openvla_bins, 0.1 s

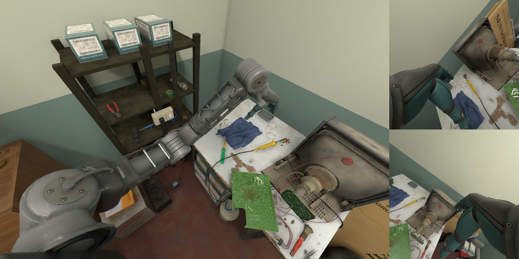R 414 47 175, 0 64 77, 82 -44 37, 96, tips 15 -12 123, 21 106 124, 4 106 125, -13 107 122. L 269 -63 570, 1 54 84, -96 24 -14, 96, tips 15 12 123, 21 -106 124, 4 -106 125, -13 -107 122. Base. Head 55 50. Camera 1549, 0 -64 -77

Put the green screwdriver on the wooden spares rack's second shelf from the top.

128 128 128 128 128 128 255 128 128 128 128 128 128 128 128 128 128 128 128 126 140 145 135 136 137 255 128 128 128 128 128 128 128 128 128 128 128 128 128 128 128 128 128
